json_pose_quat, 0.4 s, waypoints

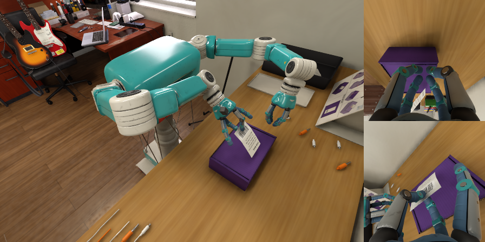R 497 -24 178, 79 6 -61, -61 -3 -79, 0, tips 0 -5 120, 75 0 122, 0 2 121, -75 0 122. L 560 134 128, 2 -35 -94, 67 70 -25, 14, tips 0 14 123, 13 0 123, 0 -13 123, -14 0 123. Base. Camera 642 -446 672, -50 47 -73, 73 68 -6
{"right": {"position": [0.497, -0.024, 0.178], "rotation": [0.324, -0.654, 0.615, -0.298], "gripper": 0.000, "thumb": [0.000, -0.005, 0.120], "index": [0.075, 0.000, 0.122], "middle": [0.000, 0.002, 0.121], "ring": [-0.075, 0.000, 0.122]}, "left": {"position": [0.560, 0.134, 0.128], "rotation": [0.075, 0.353, 0.918, -0.163], "gripper": 0.014, "thumb": [0.000, 0.014, 0.123], "index": [0.013, 0.000, 0.123], "middle": [0.000, -0.013, 0.123], "ring": [-0.014, 0.000, 0.123]}, "base": [0.000, 0.000, 0.000]}

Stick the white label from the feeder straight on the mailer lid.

{"right": {"position": [0.500, -0.030, 0.138], "rotation": [0.321, -0.653, 0.617, -0.299], "thumb": [0.000, 0.022, 0.095], "middle": [0.000, -0.035, 0.076], "ring": [-0.076, 0.000, 0.122]}, "left": {"position": [0.563, 0.108, 0.125], "rotation": [0.077, 0.354, 0.918, -0.162], "thumb": [0.000, 0.013, 0.122], "index": [0.014, 0.000, 0.123], "middle": [0.000, -0.014, 0.123]}, "base": [-0.001, 0.000, 0.000]}
